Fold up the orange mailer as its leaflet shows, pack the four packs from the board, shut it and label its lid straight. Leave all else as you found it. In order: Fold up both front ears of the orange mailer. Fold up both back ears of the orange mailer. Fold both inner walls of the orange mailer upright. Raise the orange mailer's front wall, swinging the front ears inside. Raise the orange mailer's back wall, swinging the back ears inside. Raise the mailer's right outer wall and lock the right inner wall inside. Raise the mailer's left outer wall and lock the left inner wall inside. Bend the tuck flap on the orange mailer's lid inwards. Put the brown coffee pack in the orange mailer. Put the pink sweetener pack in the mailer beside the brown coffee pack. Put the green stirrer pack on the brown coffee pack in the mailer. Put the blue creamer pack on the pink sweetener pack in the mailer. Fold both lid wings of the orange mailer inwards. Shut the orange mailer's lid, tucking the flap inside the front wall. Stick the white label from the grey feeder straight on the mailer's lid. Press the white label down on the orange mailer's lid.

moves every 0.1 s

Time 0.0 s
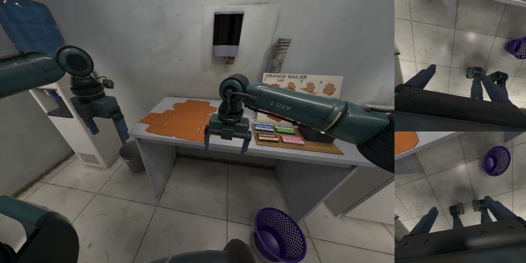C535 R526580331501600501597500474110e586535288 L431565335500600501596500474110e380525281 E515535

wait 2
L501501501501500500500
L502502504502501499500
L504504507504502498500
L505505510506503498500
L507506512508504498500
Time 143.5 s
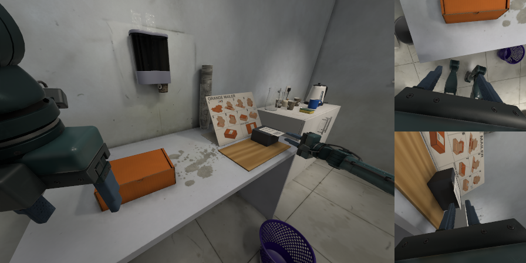C524 R619574402470502595499400502024e624562276 L459547281497599517599500516082e389502251 E490524

R492508523
R494503516
R497500513
R496500512
R497500507
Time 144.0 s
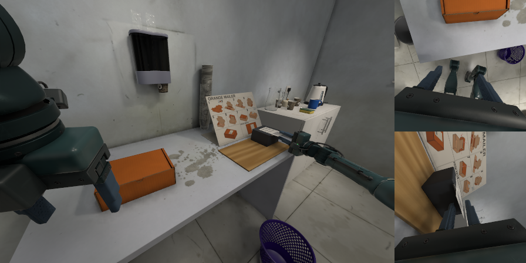C524 R615576411470500595500400500024e617564286 L459547281497599517599500516082e389502251 E490524

R499500502
hold
R500500500500500500476
hold
hold
hold
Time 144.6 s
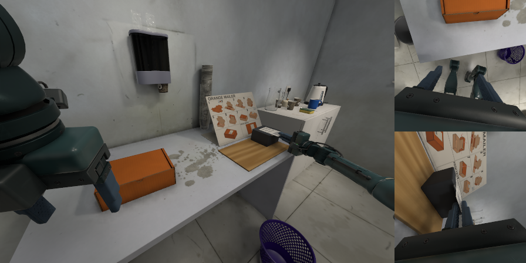C524 R615576411470500595500400500008e616564286 L459547281497599517599500516082e389502251 E490524

hold
hold
hold
hold
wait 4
R500499500
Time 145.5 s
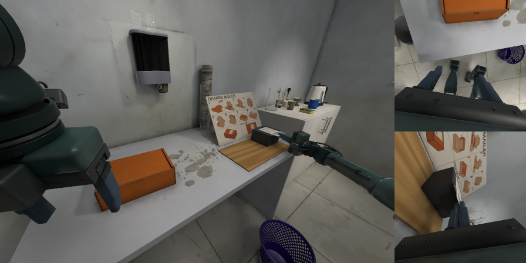C524 R615576411470500595500400500000e616565286 L459547281497599517599500516082e389502251 E490524

hold
hold
hold
R499486501
R499471501
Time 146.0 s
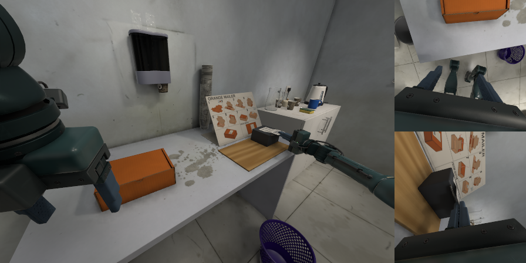C524 R615573412470500595500400500000e616564286 L459547281497599517599500516082e389502251 E490524

R500462500
R501466498
R500479500
hold
hold
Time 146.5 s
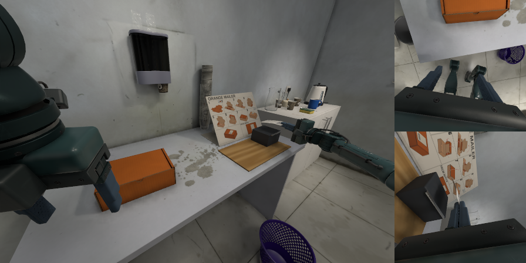C524 R615561411470500596500400500000e619557285 L459547281497599517599500516082e389502251 E490524

hold
R484498488500501500500 L499490504501493498460
R467496475 L499481508502486497460
R455498468499502499500 L498480512502482496460
R451503471 L498486515501482496460
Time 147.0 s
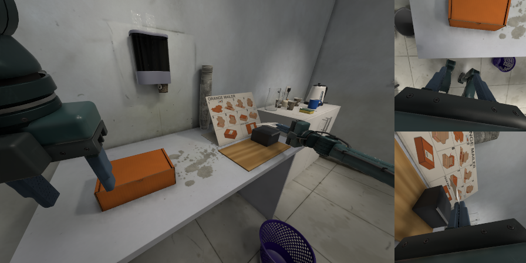C524 R604560403472501596500400501000e625557276 L459541284498598518595496532063e390500250 E490524

R447506472499501500500 L497490518502482495460
R447506472499500500500 L497491520502481495460e502497498
R446505472 L496493522502481495460e503497499
R447505474500500500500 L496496525502482495464e503498502
R445506474500501500500 L496498528502482495500e503499505
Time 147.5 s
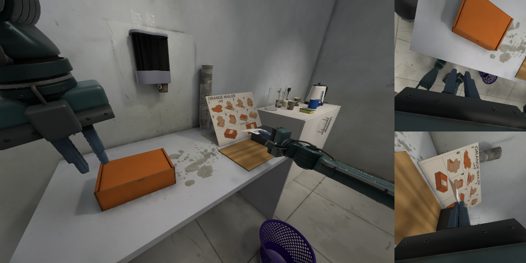C524 R573563388474502596499400502000e626564270 L457537296501598521576485564014e391499250 E490524

R445505474 L495499531502481495500e504499507
R446504474499500500500 L495500531502481495500e505500508
R446505474499500499500 L495501531502481494500e505501508
R445504475 L495502531501482494500e505501509
R445504475 L495503533501482494500e506501510
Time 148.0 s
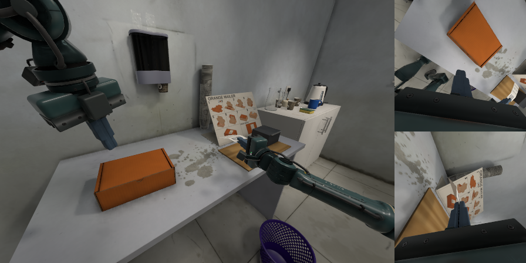C524 R545565374475503597498400502000e620574276 L455537313503597523548478585000e394499254 E490524

R444503475500501500500 L494505535501482495500
R444503475499501500500 L494506536502481495500
R444503475 L494508535502481494500
R445502475 L495508533502482493500
R445501475500501499500 L495508531501482494500
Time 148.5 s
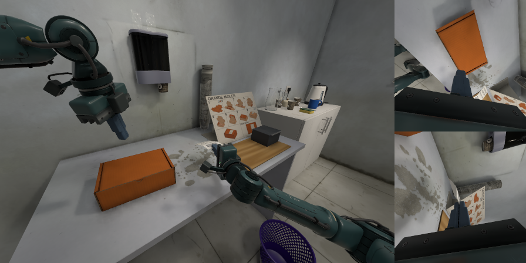C524 R519567362476503597499400503000e600589288 L452540329505596526519473595000e397500261 E490524

R444500476e445518522 L495509531501482494500
R444500476 L495510529501482494500
R445500477499500500500 L496510528501482493500
R445499477 L496510526501482493500e508503510
R444498478499501500500 L496511525501482493500
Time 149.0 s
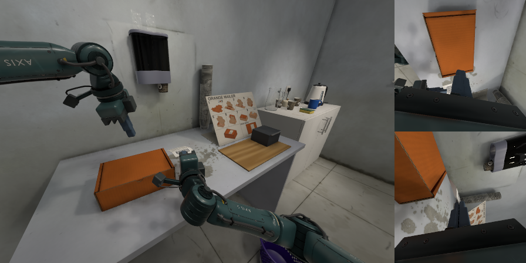C524 R487567349477505597498400504000e570597297 L450546345508595529480473594000e402503268 E490524

R444497479 L496510523501482493500
R443496479e440495502 L497512522501482493500
R442494482500500499500 L497518522500484494500
R444493485 L497522521500486495500
R461495490 L498517514500491497500
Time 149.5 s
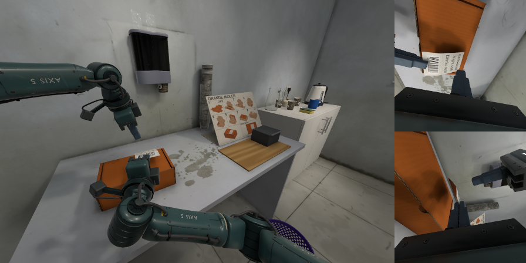C524 R460564341479505598497400504000e538595298 L449553356509594531453476585000e405507274 E490524

L499507505
hold
R501501501
hold
hold
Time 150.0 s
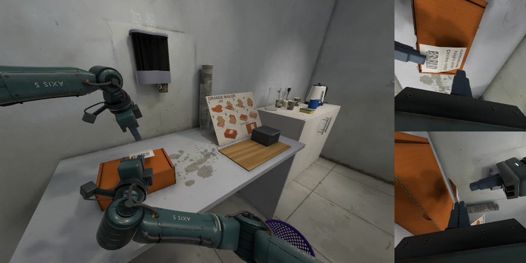C524 R456564340478505598497400504000e534594297 L448555357509594532450477583000e405508275 E490524

R500506499 L499510500
R499511497 L498520499
R499515497499500500500 L497526499
R500514498498500499500 L498524499
R500514500498501499500 L499525499
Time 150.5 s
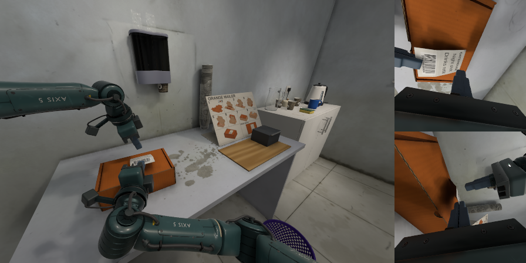C524 R456569339478507597497400506000e535596295 L447565357509594532450477583000e403511275 E490524

R500514500498501499500 L500524500e498505502
R500509500 L500520500
R500503500 L500514500
L500512500
L500512500
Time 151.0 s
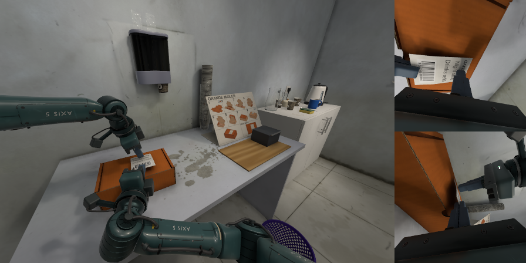C524 R456573339479508597496400507000e535597294 L448575357509594532450477583000e402513276 E490524

L500511500
L500510500
L500508500
hold
hold
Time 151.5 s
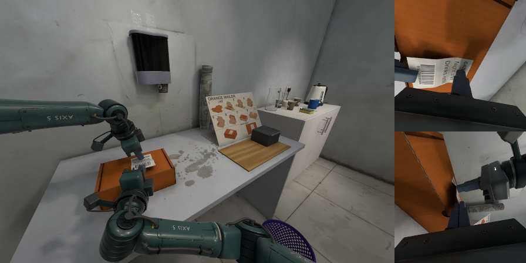C524 R455573339479508597496400507000e535597294 L448576357509594533450476583000e401514277 E490524

R500496500500499500514
R500493500
R500494499
R501498498
R503499489499497500500
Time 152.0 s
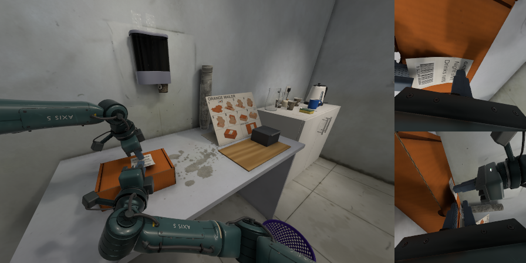C524 R456571338478508597496400507014e535597295 L447576357509594533450476583000e401514277 E490524

R506499481499495500500 L500506500
R514497486500493500500 L500501500
R521496497500493500500e530502507 L500495499
R525495503500493500500e535500509 L502490496
R526494502500493500500 L504488493
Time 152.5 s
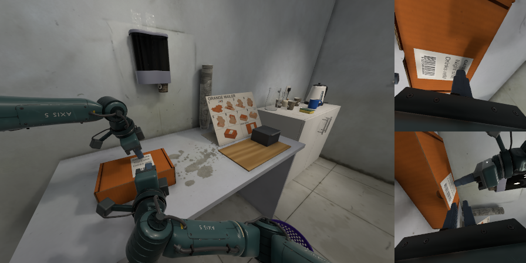C524 R464569333467509594495400508014e546599296 L448575356509594532450477584000e401514276 E490524

R527494502500493500500 L506493489
R527495503500493501500 L507497487
R526495503500493500500 L507499486
R524495502500493500500 L507500488
R515497501 L504505492
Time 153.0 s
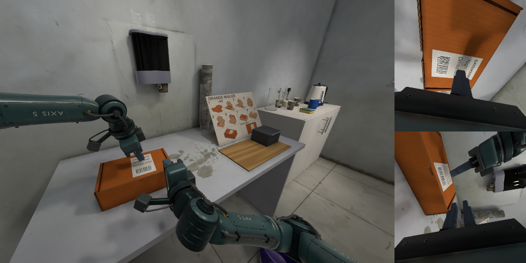C524 R478566334455509589494400507014e566598297 L451573350509594532450476583000e400511273 E490524

L502509497
L500513499
L500512500
L500508500
L500503500
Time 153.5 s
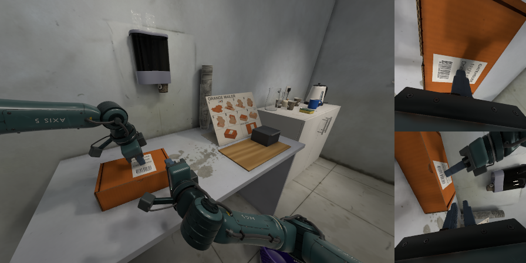C524 R479566334454509589494400507014e568598297 L452577349509594532450476583000e400512274 E490524

L501496499
L502488497e501492495
L505487491
L508491485
L509496482
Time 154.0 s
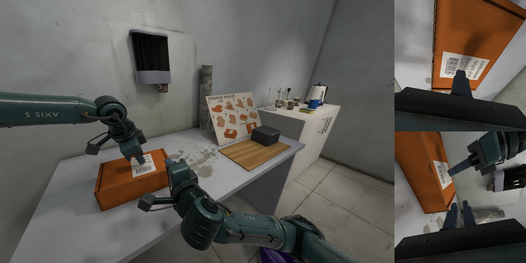C524 R479566334454509589494400507014e568598297 L454572345509594532450477584000e400509272 E490524

L509498483
L507504489
L503510496500500499500
L500514499
L499514500
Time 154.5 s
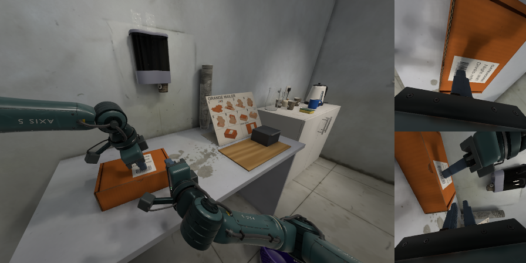C524 R479566334454509589494400507014e568598297 L456576341510594532450477583000e399509270 E490524

L500508500
L500503500
L500503500
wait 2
L500498500
L500493500
L500489500
